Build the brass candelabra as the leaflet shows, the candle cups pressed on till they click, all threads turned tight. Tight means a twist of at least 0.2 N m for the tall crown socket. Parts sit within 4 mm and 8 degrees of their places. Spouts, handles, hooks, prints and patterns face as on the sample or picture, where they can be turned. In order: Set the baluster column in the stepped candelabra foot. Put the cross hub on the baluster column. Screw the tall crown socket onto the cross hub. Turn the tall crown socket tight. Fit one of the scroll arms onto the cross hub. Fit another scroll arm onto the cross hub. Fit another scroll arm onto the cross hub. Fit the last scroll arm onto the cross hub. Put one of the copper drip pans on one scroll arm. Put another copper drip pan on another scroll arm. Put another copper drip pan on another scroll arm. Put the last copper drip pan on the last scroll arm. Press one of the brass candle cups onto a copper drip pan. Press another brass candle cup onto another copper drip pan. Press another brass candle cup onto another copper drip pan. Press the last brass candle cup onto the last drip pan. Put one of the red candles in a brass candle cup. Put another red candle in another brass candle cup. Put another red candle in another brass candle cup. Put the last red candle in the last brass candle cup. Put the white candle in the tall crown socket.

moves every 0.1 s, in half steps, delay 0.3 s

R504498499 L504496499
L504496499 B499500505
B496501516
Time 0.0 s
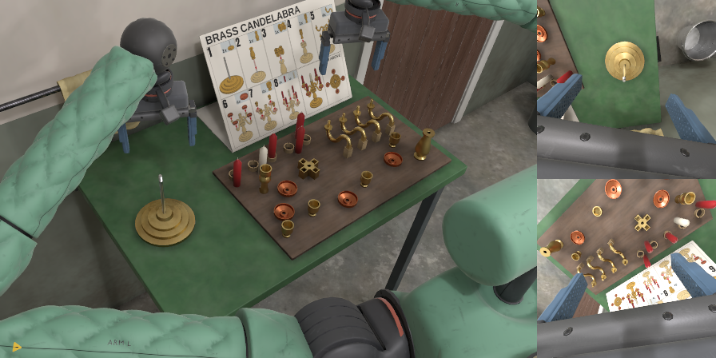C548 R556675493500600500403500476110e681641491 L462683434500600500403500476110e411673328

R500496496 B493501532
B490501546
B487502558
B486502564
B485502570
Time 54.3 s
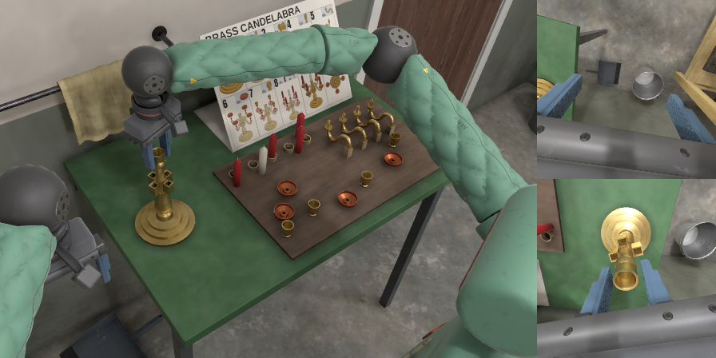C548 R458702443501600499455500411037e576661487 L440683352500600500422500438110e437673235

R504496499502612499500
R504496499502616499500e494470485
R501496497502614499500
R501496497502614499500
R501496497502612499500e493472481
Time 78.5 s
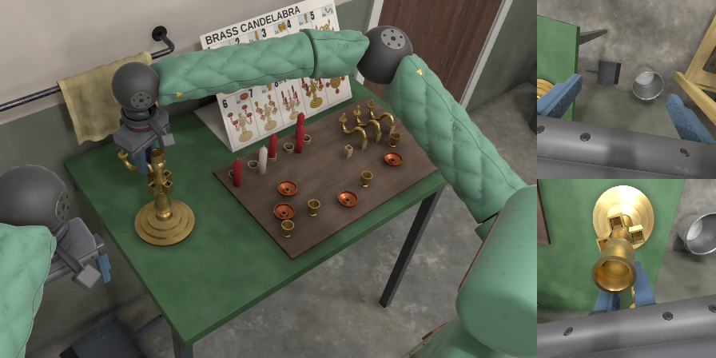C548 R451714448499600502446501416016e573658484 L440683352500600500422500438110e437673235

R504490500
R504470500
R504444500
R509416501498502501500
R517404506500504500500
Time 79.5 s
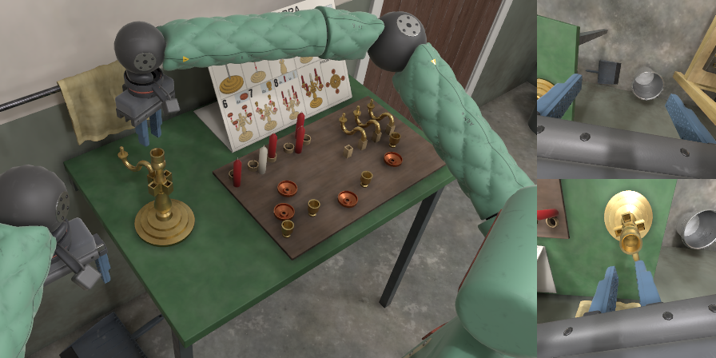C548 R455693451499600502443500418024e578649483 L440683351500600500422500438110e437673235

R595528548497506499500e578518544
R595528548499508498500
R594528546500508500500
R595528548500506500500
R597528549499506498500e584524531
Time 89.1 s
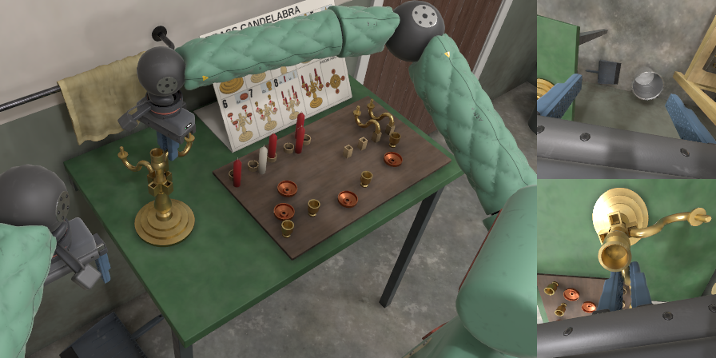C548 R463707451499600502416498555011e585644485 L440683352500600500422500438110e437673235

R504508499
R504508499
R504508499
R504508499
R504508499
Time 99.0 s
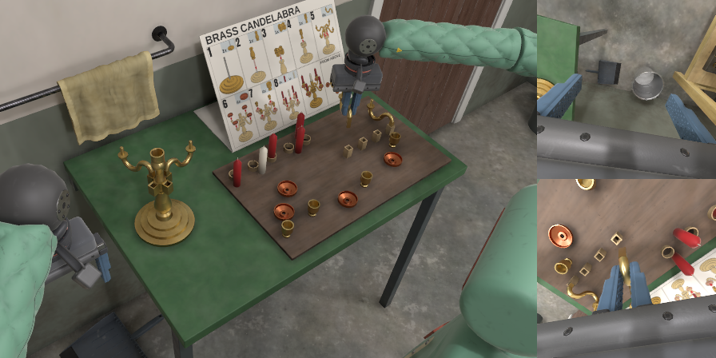C548 R565719508501600500401501487011e691672503 L440683352500600500422500438110e437674235

R413478436503562501500e398458506
R415478438500560500500e396460502
R411478437500562500500e390458498
R411478437500562500500e390458492
R413480436500562500500e392458484
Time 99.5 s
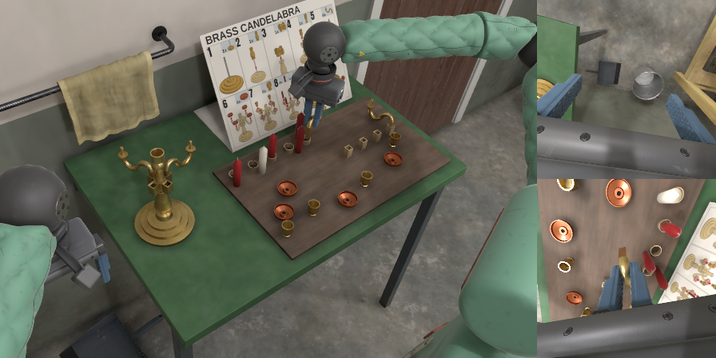C548 R538713489501600500412501548011e666660506 L440683352500600500422500438110e437674234

R411478437502562499500e391458481
R411478437503562501500e388458475
R413478438500562500500e393460469
R415478438500562500500e395462464
R413478438502560499500e393464459
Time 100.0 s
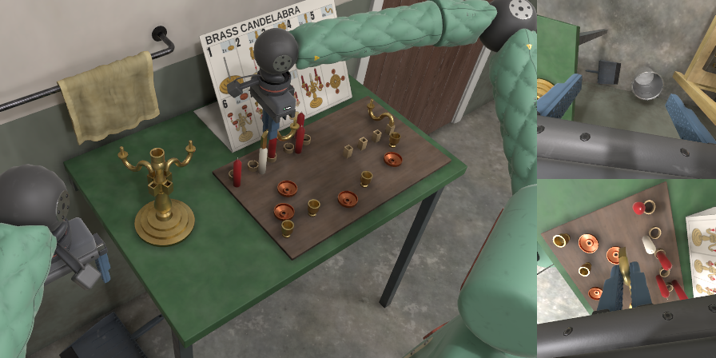C548 R513709472502600499453501588011e639647502 L440683352500600500422500438110e437674235

R413478438502560499500e393466454
R413478436502562499500e393468448
R413480438500562500500e396470444
R418484441500558500500
R423490443503554501500
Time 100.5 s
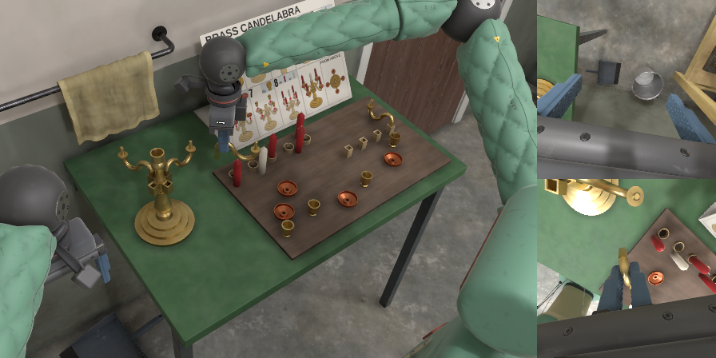C548 R489704455502600499509501600011e612636492 L440683352500600500422500438110e437674235

R447510460503538501500
R471524479500522500500
R492518495498510501500
R501504497
R504496499
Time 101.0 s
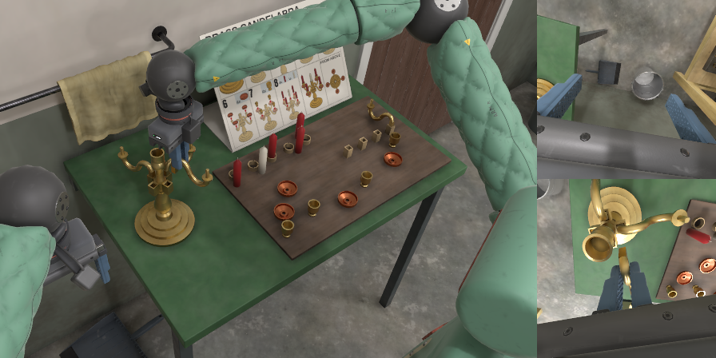C548 R470703442502600500550499586011e590628478 L440683351500600500422500438110e437673235

hold
hold
R500496496502500499500
R498496494
R497496492502500499500
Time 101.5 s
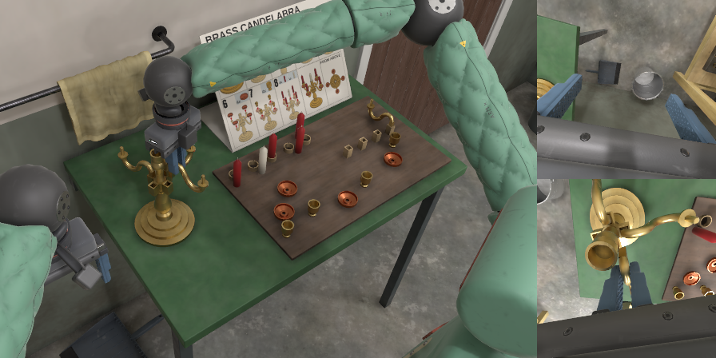C548 R468706441502600499554500584011e588630477 L440683351500600500422500438110e437673235

R497496492501500497500
R495496491
R495498491502500499500
R498500494
R500502496502500499500
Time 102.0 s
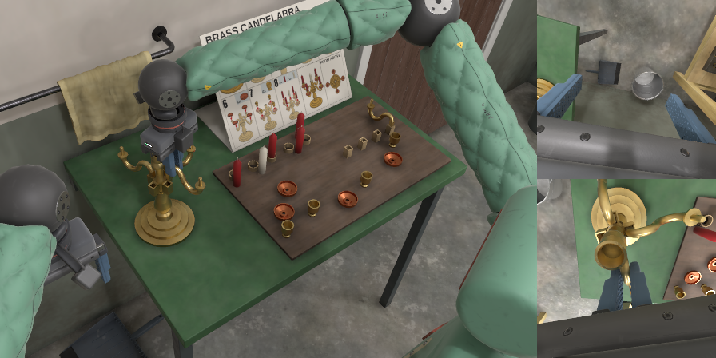C548 R467706439503600500554498584011e586629476 L440683352500600500422500438110e437673235

R501506497
R502508499
R503506501
R504506500
R504506500
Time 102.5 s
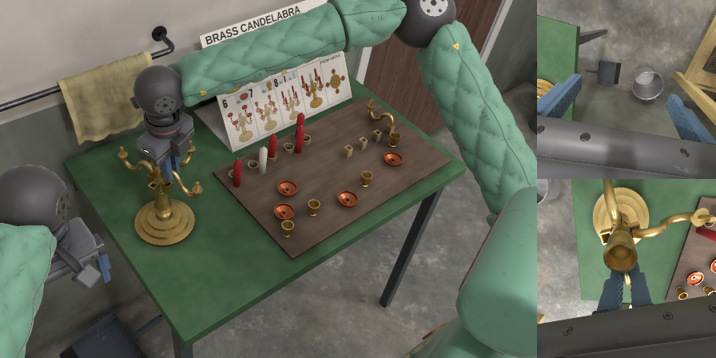C548 R466708438503600502554497584011e584629474 L440683352500600500422500438110e437673235

R504508499
R501508497
R502508499
R502508499
R504508499
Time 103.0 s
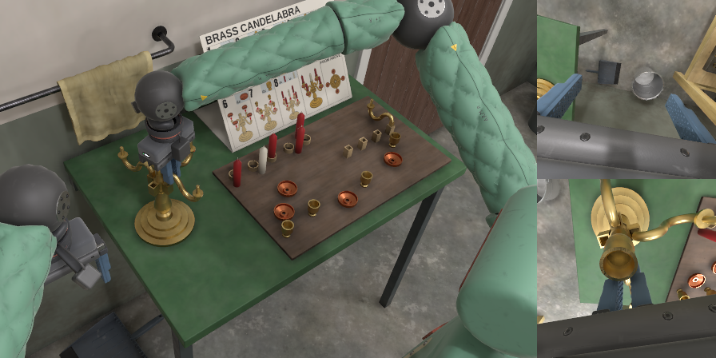C548 R466711438503600502554496584011e583630475 L440683352500600500422500438110e437673235

R504508499e486510497
R501506497
R501502497
hold
hold
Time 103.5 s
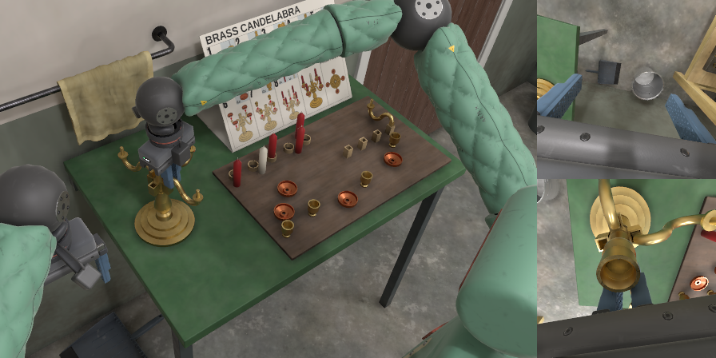C548 R466714438503600502554497584011e583631475 L440683352500600500422500438110e437673235

R502496499500500500500
hold
hold
hold
R504496499500500500500
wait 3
R502496499500500500510
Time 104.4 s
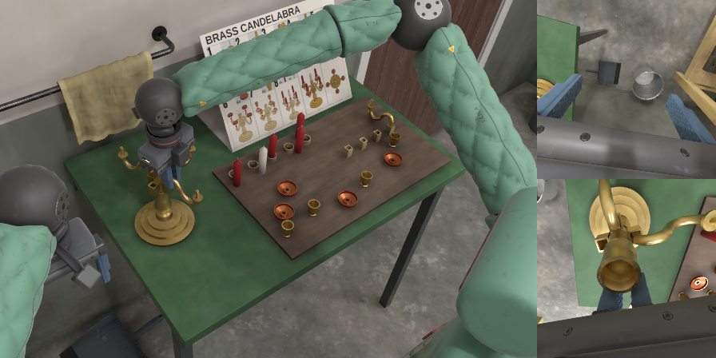C548 R466714438504600503554496584011e582631475 L440683352500600500422500438110e437673235

R502498499498500501505
R504498499498500501506
R504500499
hold
hold
hold
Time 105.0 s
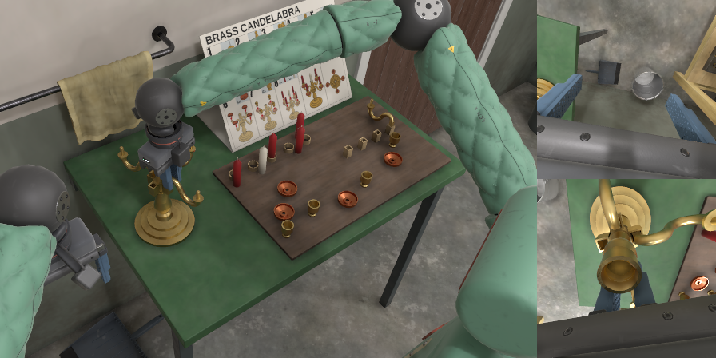C548 R466714438504600502554496584018e582631475 L440683352500600500422500438110e437673235

R504480500500498500500
R505456502
R519446512499490503500
R542456527498476501500
R565478544498464501500
R583498557498452501500e569526553
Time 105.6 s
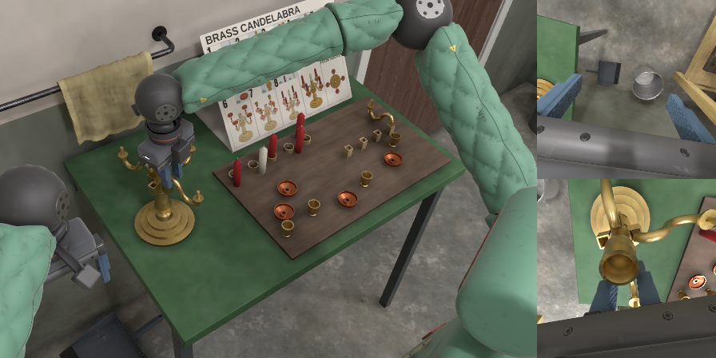C548 R466710438504600502554496584023e583630475 L440683352500600500422500438110e437673235

R591512562497448499500e574532556
R594516563499446498506e578538556
R591516560499446498500e579542552
R591514560497446499500e579544547
R592514564497446499500e585546545
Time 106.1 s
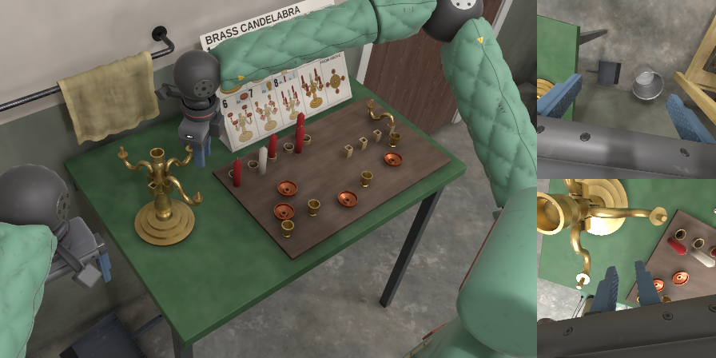C548 R483706451502600501521498598023e602633486 L440683352500600500422500438110e437673235

R594514563497444499500e588548542
R591516562498446501500e585546535
R591516562500448500500e588546529
R593514562499446498500e588546525
R594516563497444499500e589548521
